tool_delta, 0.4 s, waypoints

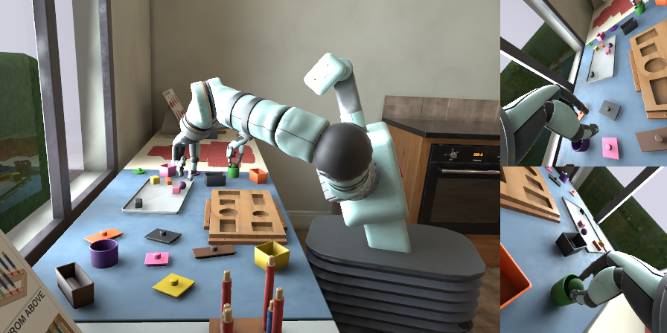R -47 390 1475, -6 100 -4, -82 -7 -56, 10, tips 12 24 104, 13 55 105, 6 37 57. L -135 246 818, 0 100 0, 69 0 -72, 13, tips 13 -22 104, 13 -57 105, 5 -37 62. Base. Camera 1247, 1 26 97, 100 -5 0

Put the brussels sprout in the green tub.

R500500499500500500502t499498500i500501500m500500501 L500500500500500500499t500500500i500501500m500501499 B500500500
